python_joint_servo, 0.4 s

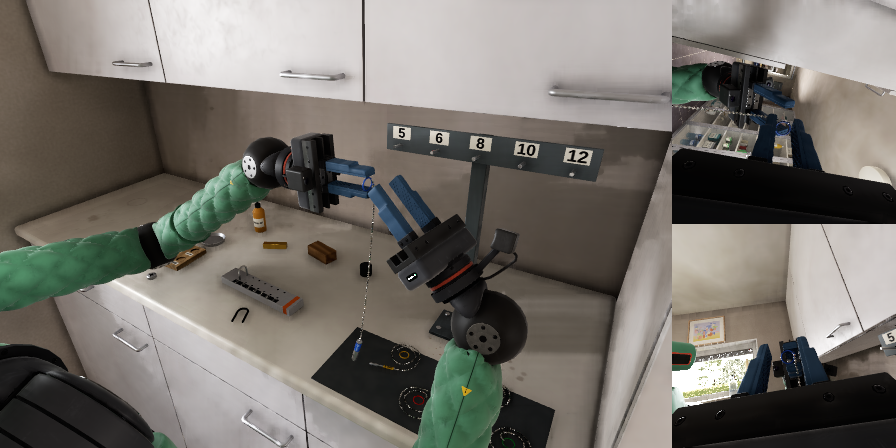R joints 16 24 39 135 -49 52 -24, 466 -424 413, 25 71 66, 94 -33 0, 33. L joints 71 2 -58 113 -90 31 84, 486 -381 412, -28 -96 7, 2 7 100, 19. Torso joints 633. Camera -22 -588 631, 79 40 -46, 43 -90 -4
right.servo_j([0.287, 0.417, 0.680, 2.359, -0.847, 0.914, -0.419])
right.gripper.move(0.033)
left.servo_j([1.243, 0.041, -1.018, 1.968, -1.577, 0.537, 1.460])
left.gripper.move(0.019)
torso.move(0.633)

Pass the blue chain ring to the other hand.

right.servo_j([0.286, 0.419, 0.679, 2.364, -0.849, 0.909, -0.415])
left.servo_j([1.243, 0.040, -1.019, 1.970, -1.580, 0.537, 1.462])
left.gripper.move(0.017)
